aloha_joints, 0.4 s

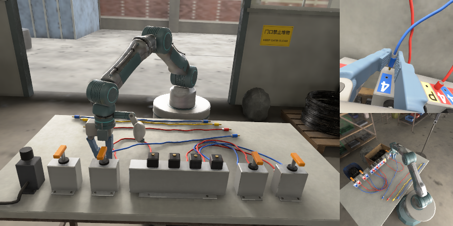R joints 26 50 65 0 65 -25, 660 -301 847, 0 0 -100, 0 100 0, 13. Torso joints 62. Base. Camera 1417 -108 1369, -91 2 -40, 1 100 4
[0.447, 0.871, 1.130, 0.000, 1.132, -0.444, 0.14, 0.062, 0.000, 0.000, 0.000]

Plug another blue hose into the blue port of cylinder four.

[0.440, 0.901, 1.068, 0.001, 1.164, -0.436, 0.07, 0.062, 0.000, 0.000, 0.000]
